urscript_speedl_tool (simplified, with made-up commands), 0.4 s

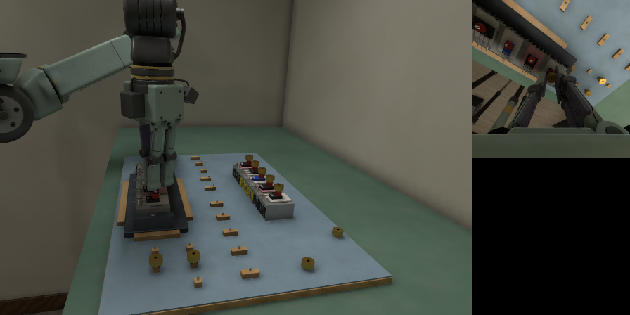R -123 193 509, 0 100 0, 76 0 -65, 16. Base. Camera 292, 1 29 96, 100 -5 0

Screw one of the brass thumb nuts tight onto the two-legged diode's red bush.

speedl(in_tool([0.000, 0.000, 0.014, 0.00, 0.00, 0.00]), a=5)
rq_move(232)
set_base([0.000, 0.000, 0.000])
